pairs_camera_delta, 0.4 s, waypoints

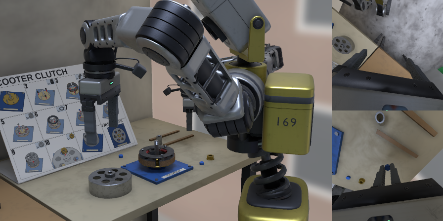R 87 61 1741, 1 96 29, 5 -29 96, 15. L -138 43 1016, 1 96 28, -27 27 -92, 110. Base. Camera 618, -1 -96 -28

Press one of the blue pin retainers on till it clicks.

R: position x=-70 y=+8 z=-150 rotation rx=-0.7 ry=+3.7 rz=+0.9 grip=-15 | L: position x=+0 y=+0 z=+0 | base forward=+0 left=+0 turn_left=+0.0
